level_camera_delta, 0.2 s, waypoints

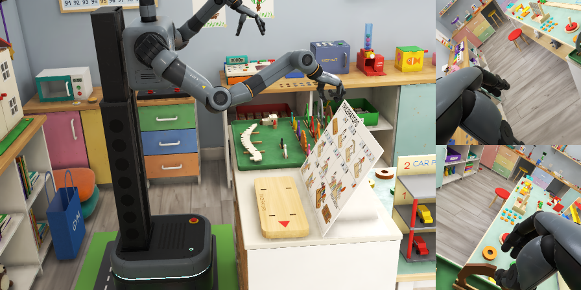R 410 634 1844, 9 98 18, 100 -10 2, 27, tips 17 25 123, 25 68 124, 6 69 124, -13 40 66. L 129 456 2348, 0 100 0, -100 0 0, 96, tips 17 13 122, 29 -106 123, 6 -107 125, -18 -107 121. Base. Camera 814, -2 40 92, 100 6 0

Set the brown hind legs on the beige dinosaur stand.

R500500500499500498503t500498500i500502501m500502501r500500500 L500500500 B500500500
